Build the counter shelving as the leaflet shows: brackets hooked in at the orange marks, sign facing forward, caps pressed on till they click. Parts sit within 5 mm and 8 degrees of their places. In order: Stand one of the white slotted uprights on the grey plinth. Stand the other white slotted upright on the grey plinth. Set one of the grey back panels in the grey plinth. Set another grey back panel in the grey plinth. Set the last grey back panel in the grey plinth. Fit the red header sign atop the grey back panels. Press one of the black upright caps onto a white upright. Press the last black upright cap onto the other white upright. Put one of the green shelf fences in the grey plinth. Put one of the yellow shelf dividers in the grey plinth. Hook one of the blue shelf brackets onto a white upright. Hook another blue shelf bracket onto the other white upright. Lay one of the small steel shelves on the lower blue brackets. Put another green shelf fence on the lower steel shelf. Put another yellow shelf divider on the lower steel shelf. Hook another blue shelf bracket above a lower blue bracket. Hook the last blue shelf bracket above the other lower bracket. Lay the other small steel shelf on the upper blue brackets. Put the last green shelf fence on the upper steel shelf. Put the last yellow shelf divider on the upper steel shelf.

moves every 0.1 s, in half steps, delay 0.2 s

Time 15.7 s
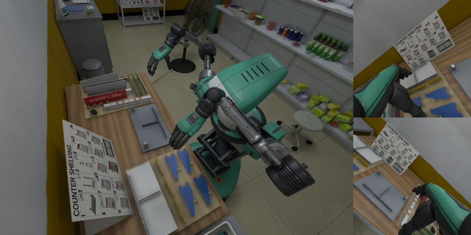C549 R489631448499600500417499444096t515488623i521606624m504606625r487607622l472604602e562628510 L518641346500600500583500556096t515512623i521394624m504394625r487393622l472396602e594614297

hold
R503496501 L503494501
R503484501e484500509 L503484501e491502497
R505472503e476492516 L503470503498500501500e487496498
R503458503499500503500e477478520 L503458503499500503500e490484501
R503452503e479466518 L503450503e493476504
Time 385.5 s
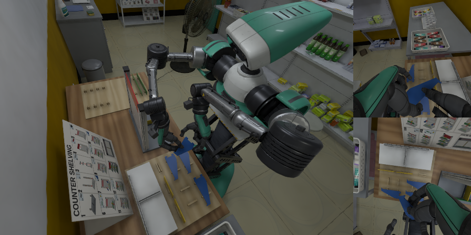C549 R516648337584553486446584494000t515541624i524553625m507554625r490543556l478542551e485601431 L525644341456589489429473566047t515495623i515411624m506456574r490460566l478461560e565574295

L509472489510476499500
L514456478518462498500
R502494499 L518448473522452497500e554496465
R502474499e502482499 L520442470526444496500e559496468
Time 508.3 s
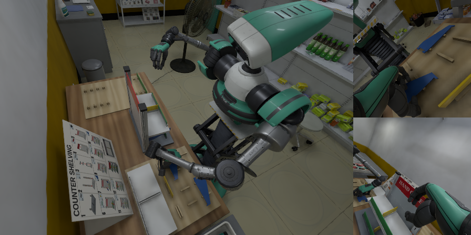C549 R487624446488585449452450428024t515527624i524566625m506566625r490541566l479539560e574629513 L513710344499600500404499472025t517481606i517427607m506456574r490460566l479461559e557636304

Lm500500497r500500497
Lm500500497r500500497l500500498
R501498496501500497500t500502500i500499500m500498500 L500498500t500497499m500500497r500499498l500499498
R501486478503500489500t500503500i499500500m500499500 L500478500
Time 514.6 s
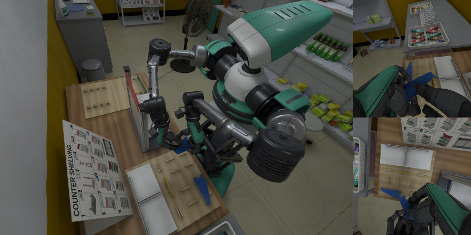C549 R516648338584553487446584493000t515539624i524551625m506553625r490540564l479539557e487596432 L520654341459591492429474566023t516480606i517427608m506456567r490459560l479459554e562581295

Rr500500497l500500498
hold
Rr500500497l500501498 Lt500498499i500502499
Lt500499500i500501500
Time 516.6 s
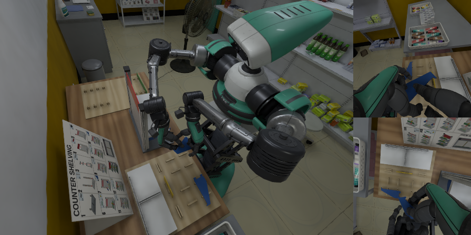C549 R516648338584553487446584493000t515539624i524551625m506553625r490543556l478541551e487596432 L520654341459591492429474566047t515495623i515411624m506457574r490460566l478461559e562581295

L503492501
L509480503e508486499
L516468503e516464505
L518460504e521456506
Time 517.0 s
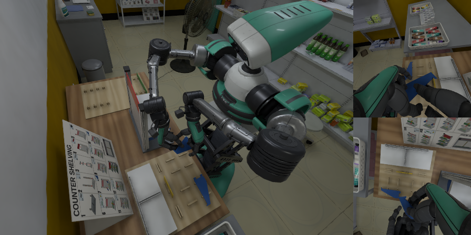C549 R516648338584553487446584493000t515539624i523551625m506553625r490543556l478541551e487596432 L521653341459591492429474566047t515495623i515411624m506457574r490460566l478461559e562581295

L518460504e520466502
L514468504
L509480501
L504490501
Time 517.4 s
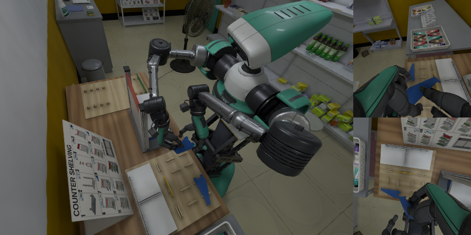C549 R516647338584553487446584493000t515539624i523551625m506552625r490543556l478541551e487596432 L524646342459591492429474566047t515495623i515411624m506457574r490460566l478461559e566574296

hold
hold
hold
L504488494506488500500
L509474489512476498500
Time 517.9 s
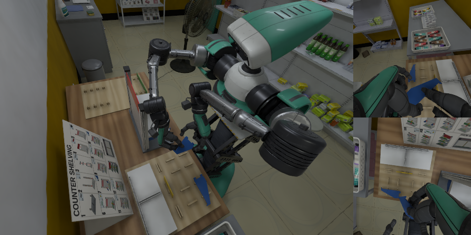C549 R516648338584553487446584493000t515539624i523551625m506552625r490543556l478541551e487596432 L525644342459591492429474566047t515495623i515411624m506457574r490460566l478461559e567573296

L514458478518462496500
R500494500 L519450475522452495500
R500474500 L521444470524444496500
R500448500 L521446470526442496500
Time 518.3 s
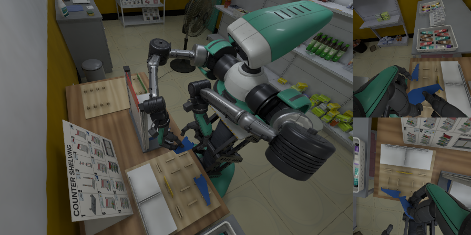C549 R516648338584553487446584493000t515539624i523551625m506552625r490543556l478541551e487596432 L527639340461592493420471552047t515495623i515411624m506457574r490460566l478461559e571573292

R497416509496496501500 L521452470526442496500e559506470
R491398524491488505500 L523458469525442494500e558510472
R480404555482474510500 L523468469525442494500e562516471
R471424583475460515500 L521476470528442495500e561522473
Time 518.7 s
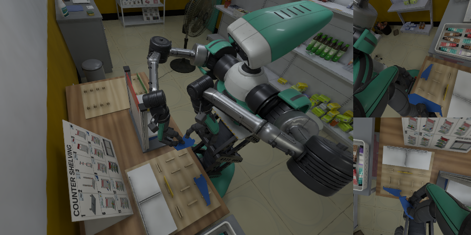C549 R516638338584553487446584492000t515539624i523551625m506552625r490543556l478541551e487593433 L531629333467594495406468511047t515495623i515411624m506457574r490460566l478461559e583574286

R463446603470452518500 L521486468526442496500
R460460608469448521500 L521494470525442494500
R461474610470448523500t502516494e510514613 L523498467525442494500
R462482608470448523500e519518608 L523500467528442495500
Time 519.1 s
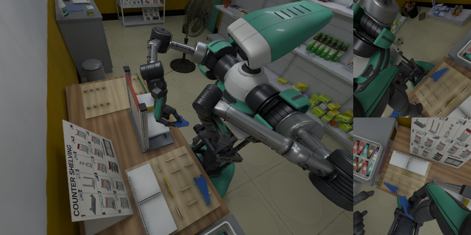C549 R511622353579561498442574466000t515539624i523551625m506552625r490543556l478541551e487589448 L536623327472596500410473467047t515495623i515411624m506457574r490460566l478461559e596579280

R464490607470448525500e526522603 L523500467526442496500
R466492606473450528500 L523498469526442496500
R467496608474450530500 L523500469526442496500
R466496606474450530500 L523502469526442496500
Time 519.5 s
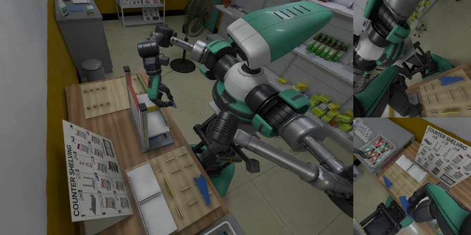C549 R502619376566575510449553432000t515539624i523551625m506552625r490543556l478541551e491593471 L540623320474596507431486429047t515495623i515411624m506457574r490460566l478461559e610587276

R466496606473452532500 L523500469526442496500
R466496606474452536500 L525500468528442495500
R468496606477454537500 L525500468528442495500
R470496605479454539500 L525500468525442494500
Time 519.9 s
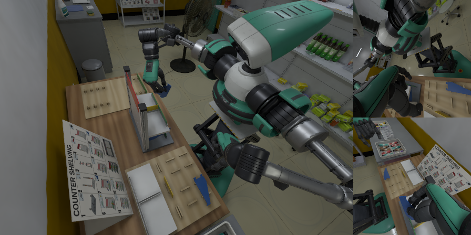C549 R494619398543589513467529410000t515539624i523551625m506552625r490543556l478541551e501598491 L545623314473595514466504406047t515495623i515411624m506457574r490460566l478461559e625597276

R470500605480454540500 L525500468525444494500
R468504606480456542500 L523500469526444496500e565558537
R470514605480458542500e597522556 L523500469526442496500
R470522605481458544500 L523500469526442496500
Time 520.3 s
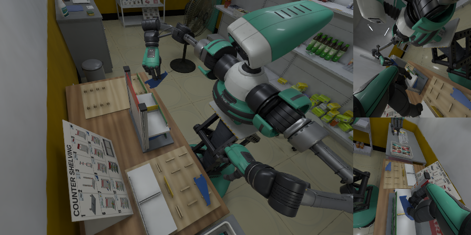C549 R487619419513599507493508401000t515539624i523551625m506552625r490543556l478541551e518602507 L550623308470593520506523403047t515495623i515411624m506457574r490460566l478461559e641607281

R470530605482460548500 L525500468526442496500
R470542601484462547500 L525502468526442496500
R479566581488470540500 L525500468525442494500e552544561
R484586554492480528500 L523500469525442494500
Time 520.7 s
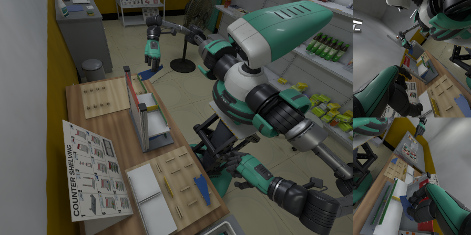C549 R479623440481598493521497402000t515539624i523551625m506552625r490543556l478541551e539606516 L554623302464590523545539419047t515495623i515411624m506457574r490460566l478461559e653618291

R483594525498490513500e528516503 L523500469526442496500
R477584501e503506501 L523502469526442496500
R471560489 L522500472524446496500
R470538485t501517493 L521502474523450494500
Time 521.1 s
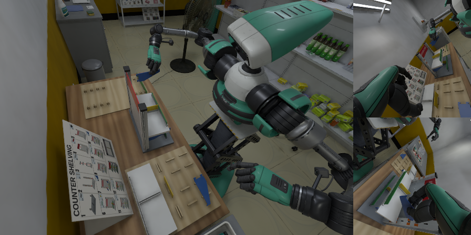C549 R475639452464592483536497407000t515539624i523551625m506552625r490543556l478541551e552610519 L559623295458588523574548452047t515495623i515411624m506457574r490460566l478461559e664626304

R477512489 L516500480518462496500
L511500488512474498500e515502531
L506500494506486498500
hold
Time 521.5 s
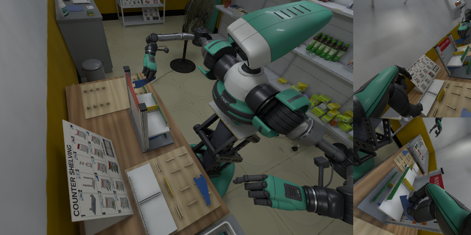C549 R469648450464592483536498407000t515539624i523551625m506552625r490543556l478541551e547610518 L563624290453585522586550488047t515495623i515411624m506457574r490460566l478461559e671627315

hold
hold
hold
R500496500497498503500
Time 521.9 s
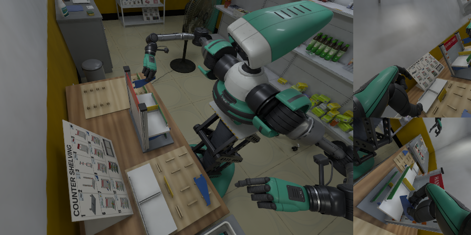C549 R469648450464592484536498407000t515539624i523551625m506552625r490543556l478541551e547609518 L564624289452585521587550495047t515495623i515411624m506457574r490460566l478461559e672627317

R501496497495494504500
R499496498495494504500
R499496498495496504500
R500496500497498503500
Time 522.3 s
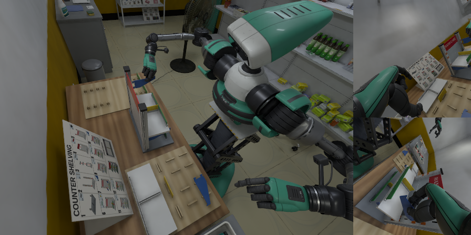C549 R469648449463591481538497408000t515539624i523551625m506552625r490543556l478541551e547610518 L564624289452585521587550495047t515495623i515411624m506457574r490460566l478461559e672627317

hold
hold
hold
R497498499
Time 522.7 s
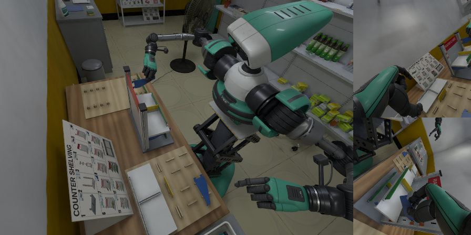C549 R469647449461590479540495408000t515539624i523551625m506552625r490543556l478541551e548610518 L564624289452585521587550495047t515495623i515411624m506457574r490460566l478461559e672627317

R497498497501500497500
R495498497
R495500497
R492500496
R492498496
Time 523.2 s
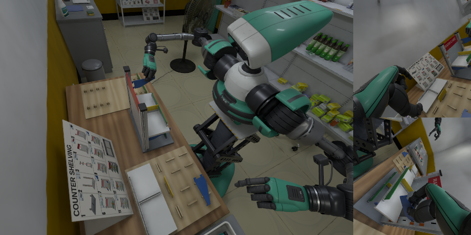C549 R468647449462590479540495408000t515539624i523551625m506552625r490543556l478541551e546610518 L564624289452585521587550495047t515495623i515411624m506457574r490460566l478461559e672627317

R495498497
hold
hold
hold
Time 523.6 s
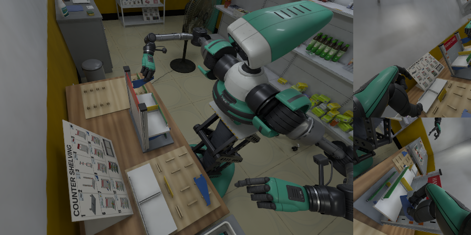C549 R467647448463590479540495408000t515539624i523551625m506552625r490543556l478541551e545609518 L564624289452585521587550495047t515495623i515411624m506457574r490460566l478461559e672627317

R497498499
R495498497
R495498497
R495500497
hold
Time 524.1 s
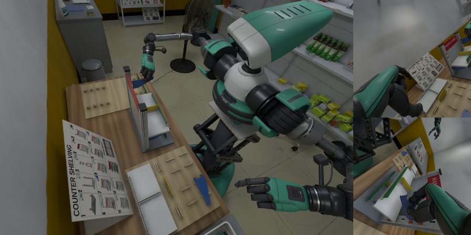C549 R466647448462590479540495408000t515539624i523551625m506552625r490543556l478541551e544609518 L564624289452585521587550495047t515495623i515411624m506457574r490460566l478461559e672627317

hold
R500502500
R500504500
R500504500t501516494m500491495
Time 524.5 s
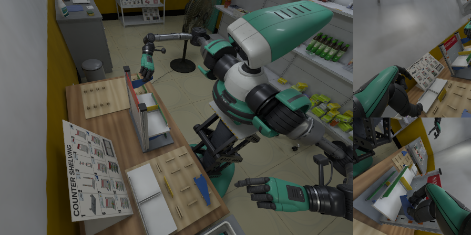C549 R466647448462590479540495408000t515539624i523552625m506552625r490543556l478541551e544609518 L564624289452585521587550495047t515495623i515411624m506457574r490460566l478461559e672627317

R500504500501500497500 L500498500
R500504500
R499502498501500497500
R499502498501500497500
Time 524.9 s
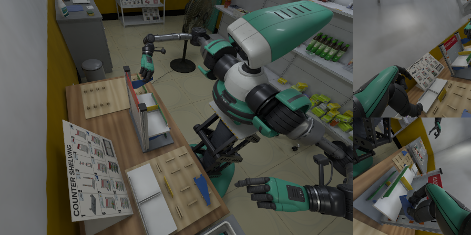C549 R465648448463591479540495408000t515539624i523551625m507552625r490543556l478541551e543609517 L564623289452585521587550495047t515495623i515411624m506457574r490460566l478461559e672627317

R500502500
R498504501501500497500
R498502501501500497500
hold
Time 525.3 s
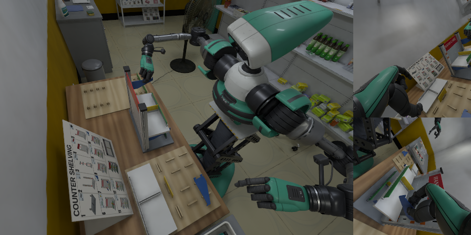C549 R465649447464591480540495408000t515539624i523551625m507552624r490543556l478541551e542609517 L564623289452585521587550495047t515495623i515411624m506457574r490460566l478461559e672627317

R500500500
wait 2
Rt500513495i499495498m499493496
Rt500504499i500498500m500498499
Rt500499500i500501500m500501500
Rt500499500m500501500
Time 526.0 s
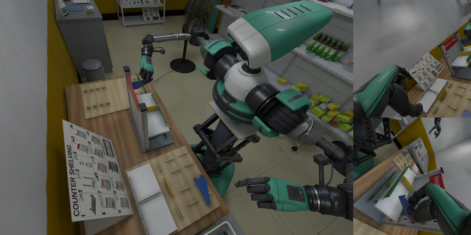C549 R465649448465592480540496408000t515539624i523552625m507552624r490543556l478541551e542609517 L564623289452585521587550495047t515495623i515411624m506457574r490460566l478461559e672627317

Rt500498500i500502500m500502500
Rt500498500i500503500m500502500
Rt500495500i500507500m500507500r500499501l500499501
Rt500492500i500511500m500510500r500497503l501498503
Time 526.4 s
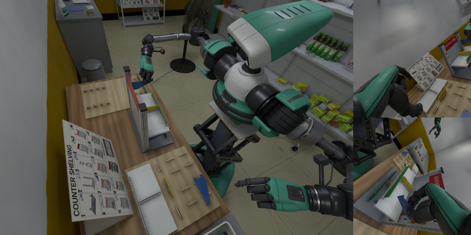C549 R465649448465592480540496408002t515536624i524553626m507554625r490543556l478541551e542609517 L564623289452585521587550495047t515495623i515411624m506457574r490460566l478461559e672627317

Rt500494500m499509500r500498506l500498505
hold
Rr500500503l500500502
Rm500501501r500500502l500501503
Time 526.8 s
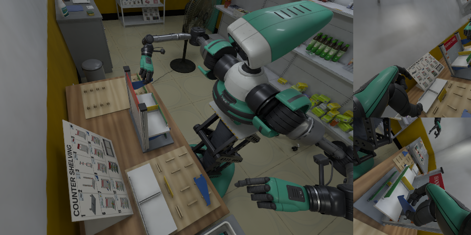C549 R465649448465592480540496408019t515529624i524563626m507563625r490540559l479539554e542609517 L564623289452585521587550495047t515495623i515411624m506457574r490460566l478461559e672627317

Rr500500502
Rr500500502l501500502
Rr500500502l501500501
Rr500500502
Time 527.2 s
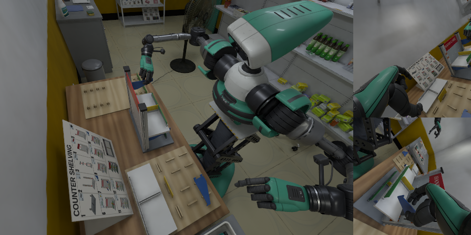C549 R465649447465592480540496408022t515528624i524565626m506566626r490540564l478540558e542609517 L564623289452585521587550495047t515495623i515411624m506457574r490460566l478461559e672627317

Rr500500502l500499501
R500496500
R500476500
R502454499499502498500
R508440499493510492500
R518440498484522484500
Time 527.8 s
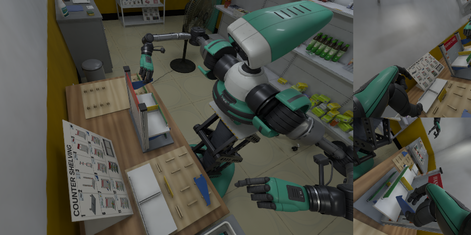C549 R465646448465592481540495408022t515528624i524565626m506566626r490540566l478539559e542609517 L564623289452585521587550495047t515495623i515411624m506457574r490460566l478461559e672627317

R527450499477534476500e539516508
R535460499472542472500
R538466500469546470500
R540468501470546468500
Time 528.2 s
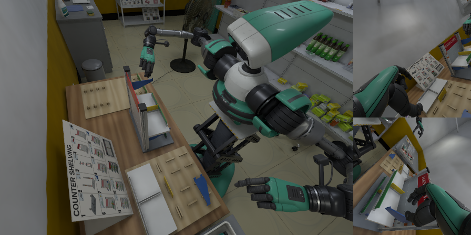C549 R470635447473593475522481404022t515528624i524565626m506566626r490540566l478539559e545610518 L564623289452585521587550495047t515495623i515411624m506457574r490460566l478461559e672627317

R540468499470546468500
R538468500470546468500
R536470501472544472500
R534472501472540473500
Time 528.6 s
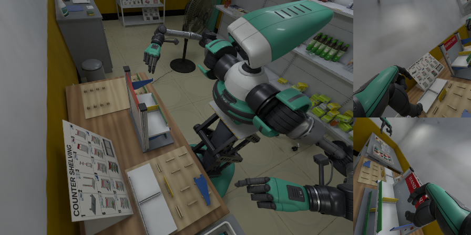C549 R478629446483591462484460410022t515528624i524565626m506566626r490540566l478539559e560612519 L564623289452585521587550495047t515495623i515411624m506457574r490460566l478461559e672627317

R527480499478530480500
R519486500487520485500
R508492499493510492500
hold
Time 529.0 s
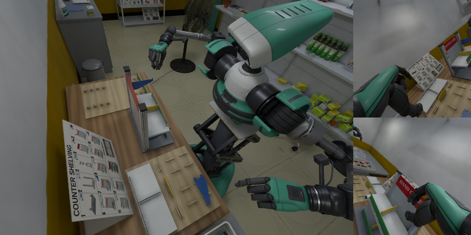C549 R485624446487586451455451425022t515528624i524565626m506566626r490540566l478539559e575613517 L564623289452585521587550495047t515495623i515411624m506457574r490460566l478461559e672627317

R500500500
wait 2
B500497500
B500491500
B500482500
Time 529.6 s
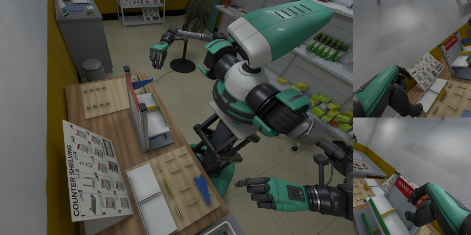C549 R486623446488585449452450428022t515528624i524565626m506566626r490540566l478539559e577613516 L564623289452585521587550495047t515495623i515411624m506457574r490460566l478461559e672627317

B500475500
L496498508498500501500 B500468500
L497498505 B501462500
B501456499
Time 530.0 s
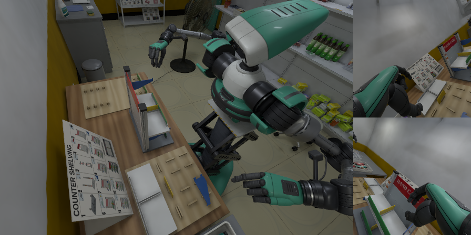C549 R483623451488585450452450428022t515528624i524565626m506566626r490540566l478539559e574613522 L561624294452585521587550495047t515495623i515411624m506457574r490460566l478461559e669627323

B501451499
B500446500
B500443500
B500440499
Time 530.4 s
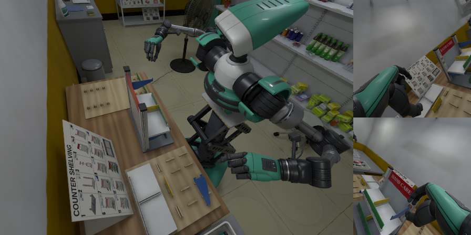C549 R475623467488585450452450428022t515528624i524565626m506566626r490540566l478539559e567613537 L553624309452585521586550495047t515495623i515411624m506457574r490460566l478461559e661627338

B501439499
B501438500
B501438500
B501439500
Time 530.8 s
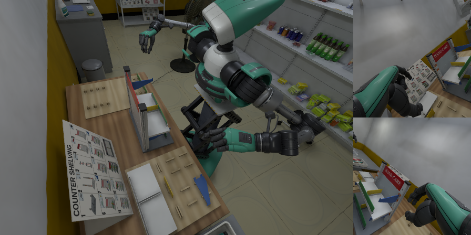C549 R464623489487585449452450428022t515528624i524565626m506566626r490540566l478539559e556613559 L542623331452585521586550494047t515495623i515411624m506457574r490460566l478461559e650627359

B501442499
B500445499
B500449500
B500454500
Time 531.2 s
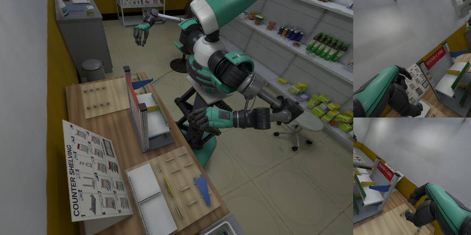C549 R452623511488585449452450428022t515528624i524565626m506566626r490540566l478539559e545613580 L530623354452585521586550494047t515495623i515411624m506457574r490460566l478461559e638627381

B501459500
B501465499
B500472500
B500480500
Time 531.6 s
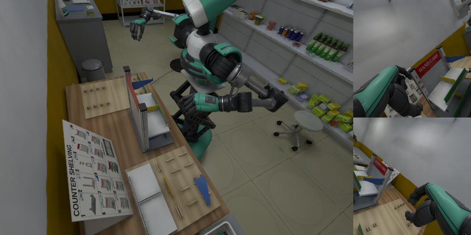C549 R444623528488585449452450428022t515528624i524565626m506566626r490540566l478539559e536613598 L521623371452585521586550494047t515495623i515411624m506457574r490460566l478461559e630627398

B500487500
hold
hold
hold
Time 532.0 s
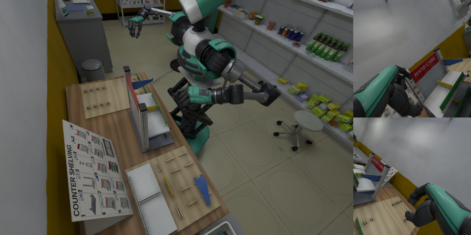C549 R440623536488585449452450428022t515528624i524565626m506566626r490540566l478539559e532613606 L517623379452585520586550494047t515495623i515411624m506457574r490460566l478461559e625627406

L504514486491506497500t500497496i500505492
L504526473478514492500t500495493
L505544458466522488500t500496493i500504492
L507558445459528484500t500495492i500504493e482488460
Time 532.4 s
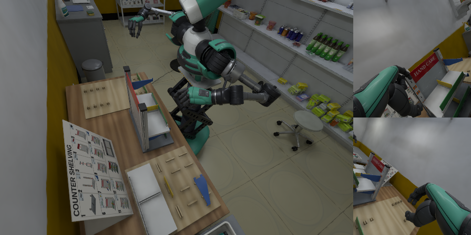C549 R440623536487585449452450428022t515528624i524565626m506566626r490540566l478539559e532613606 L517624378453586520587550492045t515495622i515413622m506457574r490460566l478461559e625627406

L511566437454532482500t500496497i500502500e480488458
L512568435452534482500t500495499i500504499m500500498r500499499l501500499e478486459
L515566436454538482500t500499499i500500499m501500500r500499500l501500500e478484461
L515566438456540481500t500497499i500503498m500500499r500500499
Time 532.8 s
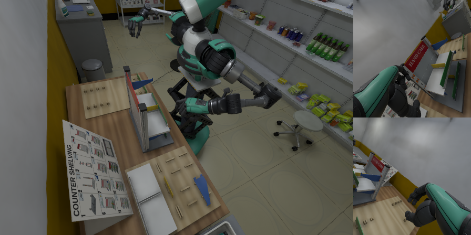C549 R440623536487585449452450428022t515528624i524565626m506566626r490540566l478539559e532613606 L519636367464593503587535464035t515488613i515419613m506457574r490460566l478461559e622625399

L516564440458544480500t500495498i500505498m500500497r500500497l500499498
L518566441460546480500t500501497i500499498m500500501r500500501l500500501
L519562443462548481500t500501500i500499500m500500501r500500501l500500501
L520560447466550480500t500503498i500496499m500500503r500500502e475484468
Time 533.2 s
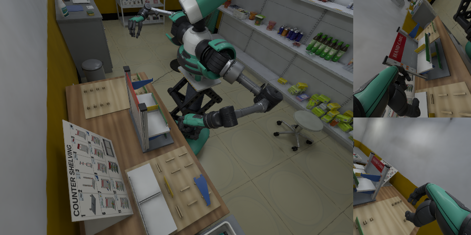C549 R440623536487585449452450428022t515528624i524565626m506566626r490540566l478539559e532613606 L523650353473595483574509434030t515484612i515422612m506456572r490460565l479461558e617621391

L523556448470552479500t500502499m500500501e470482466
L523554450472552480500e468482466
L524552452477554480500e468478468
L525552456480556479500e470482472
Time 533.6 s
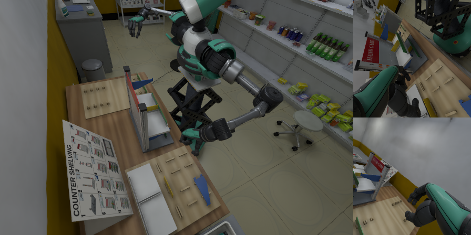C549 R440623536487585449452450428022t515528624i524565626m506566626r490540566l478539559e532613606 L527662341477592469546482413033t515486610i516420610m506457574r490460566l478461559e611617383

L526546458482556479500
L527546460484558478500
L527542461489558479500
L528540463492558477500
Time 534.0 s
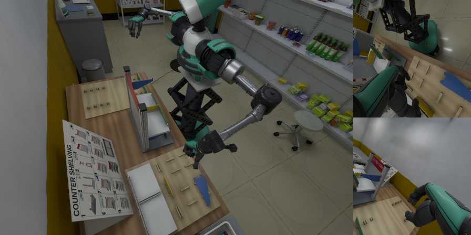C549 R440623536487585449452450428022t515528624i524565626m506566626r490540566l478539559e532613606 L532673332477591464506465407034t515487609i516419610m506457574r490460566l478461559e605613377

L528536465497558478500
L529534467501558477500
L530530469504558475500
L528526472506558475500
